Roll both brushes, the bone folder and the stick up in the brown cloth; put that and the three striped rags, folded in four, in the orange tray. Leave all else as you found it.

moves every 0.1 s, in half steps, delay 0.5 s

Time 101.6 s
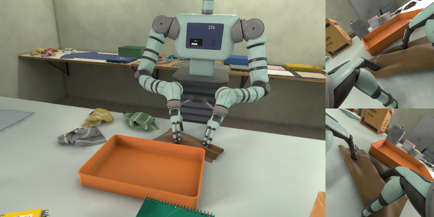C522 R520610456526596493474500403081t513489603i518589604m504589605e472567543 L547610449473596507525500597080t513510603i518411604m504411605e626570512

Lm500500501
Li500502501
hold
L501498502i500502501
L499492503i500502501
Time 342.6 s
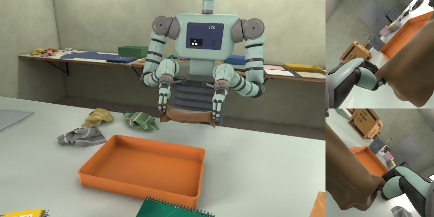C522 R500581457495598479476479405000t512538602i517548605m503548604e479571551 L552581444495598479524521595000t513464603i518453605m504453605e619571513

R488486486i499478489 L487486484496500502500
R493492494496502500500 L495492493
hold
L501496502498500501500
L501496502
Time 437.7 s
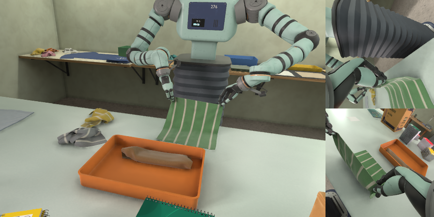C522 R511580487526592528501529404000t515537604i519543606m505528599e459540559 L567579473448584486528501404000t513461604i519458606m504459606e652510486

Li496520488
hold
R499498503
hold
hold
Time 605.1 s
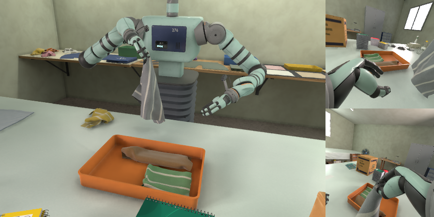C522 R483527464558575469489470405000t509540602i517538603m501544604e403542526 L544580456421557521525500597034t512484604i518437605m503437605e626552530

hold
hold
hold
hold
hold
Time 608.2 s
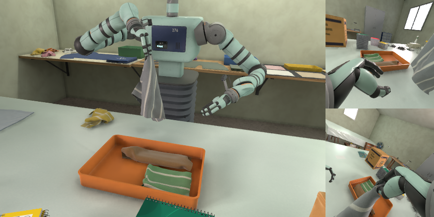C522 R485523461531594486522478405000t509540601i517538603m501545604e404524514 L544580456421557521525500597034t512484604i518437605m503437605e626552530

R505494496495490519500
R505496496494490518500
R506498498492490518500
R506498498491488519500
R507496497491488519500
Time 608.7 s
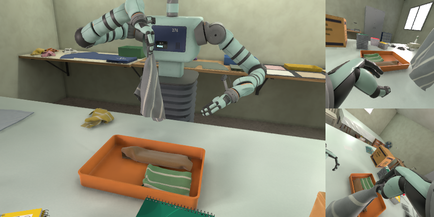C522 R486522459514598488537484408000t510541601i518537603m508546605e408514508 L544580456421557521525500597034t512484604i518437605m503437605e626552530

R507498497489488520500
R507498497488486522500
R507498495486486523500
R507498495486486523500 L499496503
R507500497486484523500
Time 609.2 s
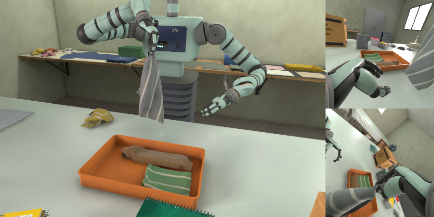C522 R488522456495598482550487414000t510541601i518537603m507546605e412510505 L544580456421557521525500597034t512484604i518437605m503437605e626552530

R506500498485484521500e515508494
R506500498485484521500
R506500498485486521500
R506500498485486521500
R506500498487486521500
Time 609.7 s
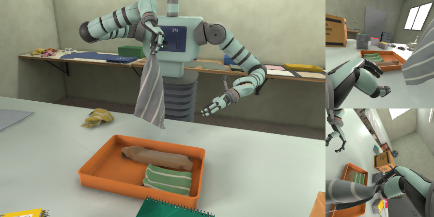C522 R489522454479593470562489422000t510541601i518537603m507546605e416508503 L544580456421557521525500597034t512484604i518437605m503437605e626552530

R506500498488486518500
R504500498487488516500
R502500499488490513500
R503500501490490513500
R503500501491492510500
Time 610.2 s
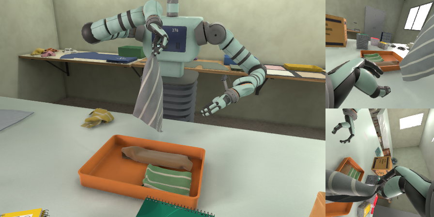C522 R491523452465581452575494435000t510541601i518537603m507546605e419509501 L544580456421557521525500597034t512484604i518437605m503437605e626552530

R501498502494494507500
R501498502496496506500
R500498500497498503500
R499496503
hold
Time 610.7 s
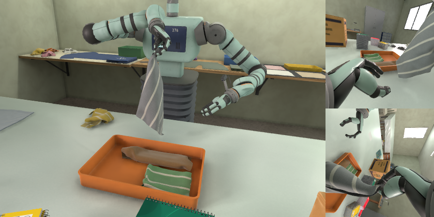C522 R492523451460570440582498443000t509541601i518537603m507546605e420509501 L544580456421557521525500597034t512484604i518437605m503437605e626552530

hold
hold
hold
hold
hold
hold
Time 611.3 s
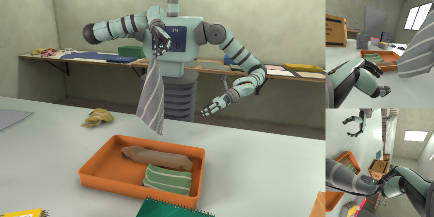C522 R493523450460567438584500446000t509541601i518537603m507546605e420510501 L544580456421557521525500597034t512484604i518437605m503437605e626552530

hold
hold
hold
hold
hold
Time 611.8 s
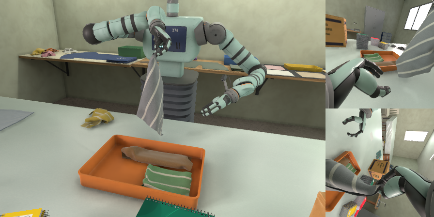C522 R493523450460567438584500446000t509541601i518537603m507546605e420510501 L544580456421557521525500597034t512484604i518437605m503437605e626552530

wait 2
L496496502496504500500
R499496503 L496496500491508499500t501491499i500506499m500503499
R499494503 L493498499488510496500t500498500i500502500m500502500
R497492503 L492498497486514497500t501489498i500507499m500504499
R497492503 L490498496483516496500t500503500i500499500m500501500
R499492503498498501500 L487498495483518496500t500503501
R499490503 L487498495481520497500i500497501m500499501
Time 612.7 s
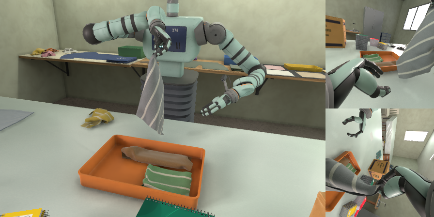C522 R493523450460567438584500446000t509541601i518537603m507546605e420510501 L543580456421558521527502596034t512484604i518437605m503437605e625552530

R499490503 L487498495479522496500
R497490503 L487498495477522497500
R497490503 L485500495477522497500
R499490503 L482500494477522497500
R499490503 L482500494480522498500
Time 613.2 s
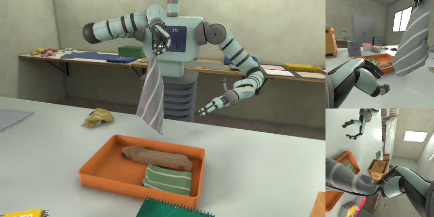C522 R493522450460566437584500446000t509541601i518537603m507546605e420509501 L541580454426563524542515590028t513481604i518440605m503440605e622555527

R497490503 L482500494480522498500
R497490503 L482500494478522498500
R500490504 L482500494478520500500
R500492504 L482500494481520501500
R499492503500498500500 L482502494483518501500
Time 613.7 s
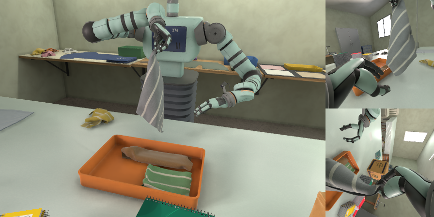C522 R493520450460566437584500446000t509541601i518537603m507546605e420508500 L537581452433571524560531574030t513482605i518439606m503439606e617558522

R497490503 L482502494483516501500
R497490503500500500500 L481502495484516502500
R499490503 L481502497485516506500t500499500i500501500m500501500
R499490503 L479504496484518509500
R499492503 L476506495483520511500
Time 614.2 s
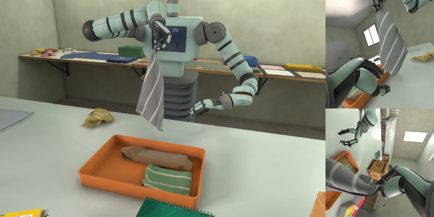C522 R493518450460566437584500446000t509541601i518537603m507546605e420506500 L533583450438575523573544553030t513482605i518439606m503439606e611561516

R497492503 L474508495482520514500
R497490503 L472510496481520517500
R499490503 L472510496481520517500
R500492504 L472510494481522517500
R500492504 L472512494483520518500
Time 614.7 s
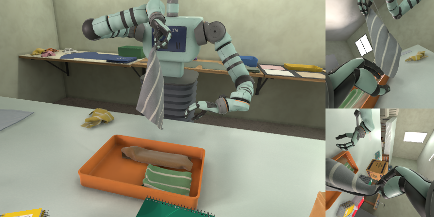C522 R493516450460567437585500447000t509541601i518537603m507546605e420505500 L528584448438575521577555533028t513481605i518440606m503440606e603563511

R499492503 L472512496483520518500
R499492503 L473510498483518518500
R497492503 L475508497486516514500
R497492503 L478506498487514512500
R499492503 L482506499489512511500e450488473
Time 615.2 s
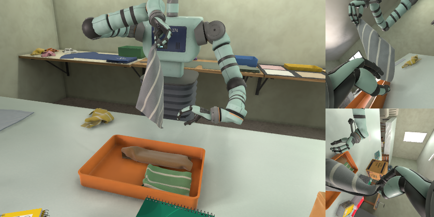C522 R493515450460567437585500447000t509541601i518537603m507546605e421504500 L520588446430568522571571506028t513481605i518440606m503440606e591566504

L487504499493510509500e454490478
R500496504 L488502503496508506500e468488481
R500496504 Le482490488
hold
hold
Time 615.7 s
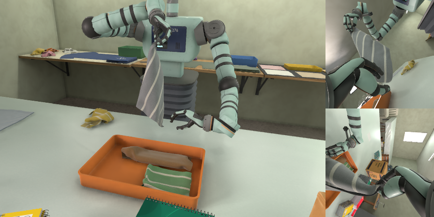C522 R492514450460567437585500447000t509541601i518537603m507546605e421503500 L514591445424560525559580487028t513481605i518440606m503440606e579563495

hold
hold
hold
hold
L499496503
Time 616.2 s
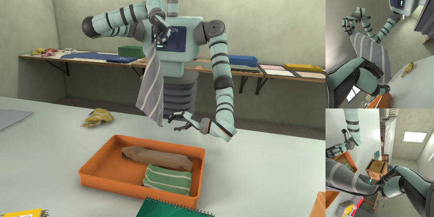C522 R492513450460567437585500447000t509541601i518537603m507546605e421503500 L512592444423557527554582481028t513481605i518440606m503440606e572561492

hold
L499496503502498499500t500501500i500499500m500499500
L501496502506496500500
L501496502508492499500
L501496502512490497500e497514514
L502496504514490498500
L500496504516490498500
L501496502519488499500
L501496502521486498500
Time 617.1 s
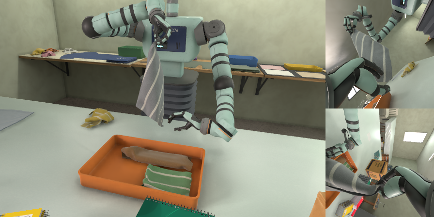C522 R492513450460567437585500447000t509541601i518537603m507546605e421503500 L512592444422557527555582485029t513482605i518440606m503440606e572562492

L501496502521484498500
L501496502523484497500
L502496504525484498500
L502498504525484498500
L501496502527482498500
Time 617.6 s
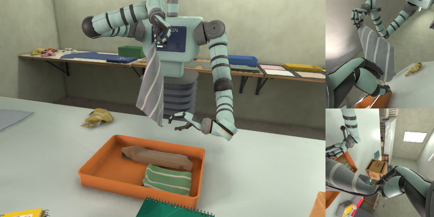C522 R492513450460567437585500447000t509541601i518537603m507546605e421503500 L512592444421554528557582504030t513482605i518439606m503439606e573566497

L501496502527482498500
L502498504527482498500
L502498504530482499500
L499496503530482499500
L499496503530482499500
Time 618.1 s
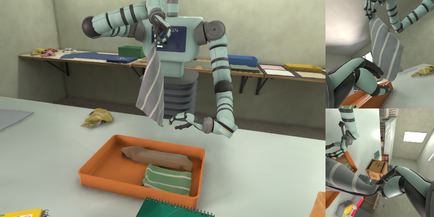C522 R492513450460567437585500447000t509541601i518537603m507546605e421503500 L512592444418550528557576532030t513482605i518439606m503439606e576570505

L501496502530484499500
L501496502530484499500
L501498502528484499500
L502498504528484499500
L502496504528486499500
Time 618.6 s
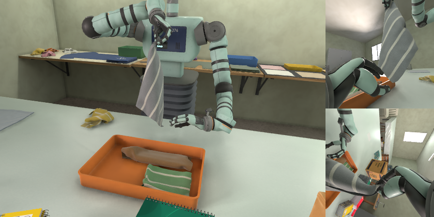C522 R492513450460567437585500447000t509541601i518537603m507546605e421503500 L513591444414544526550561561030t513482605i518439606m503439606e579574513

L501496502529486501500
L501498502527488502500
L501498502524488501500
L501498502524490501500
L501496502523492503500
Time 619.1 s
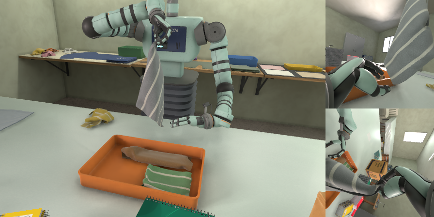C522 R492513450460567437585500447000t509541601i518537603m507547605e421503500 L513591444411538525540540582030t513482605i518439606m503439606e583576520

L501498502523492503500
L499498503521494504500
L499498503519494505500
L501498502518496508500
L501498502514498507500
